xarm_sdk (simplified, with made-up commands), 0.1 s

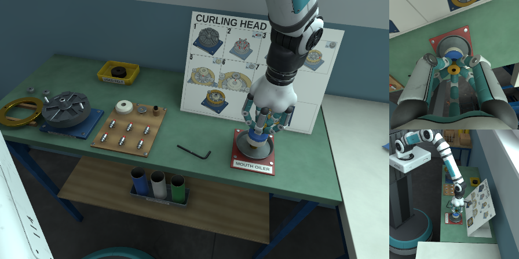R 642 -20 101, 0 0 -100, -56 -83 0, 21, tips 0 -21 146, 19 -6 146, 11 14 146, -9 14 147, -18 -5 147. Base. Camera 231 -207 542, 45 49 -75, 76 -65 3
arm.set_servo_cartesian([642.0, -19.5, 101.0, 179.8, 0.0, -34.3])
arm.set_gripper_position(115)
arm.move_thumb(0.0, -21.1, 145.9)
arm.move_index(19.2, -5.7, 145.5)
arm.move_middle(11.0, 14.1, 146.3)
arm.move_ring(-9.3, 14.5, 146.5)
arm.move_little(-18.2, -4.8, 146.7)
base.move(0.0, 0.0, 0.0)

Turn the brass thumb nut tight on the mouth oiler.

arm.set_servo_cartesian([641.8, -17.6, 101.2, 179.7, 0.0, -60.8])
arm.set_gripper_position(36)
arm.move_thumb(0.0, -11.7, 141.2)
arm.move_index(5.8, -3.8, 138.4)
arm.move_middle(0.4, 2.3, 138.1)
arm.move_ring(-2.6, -0.2, 138.5)
arm.move_little(-1.7, 0.1, 137.0)
base.move(0.1, 0.0, 0.0)
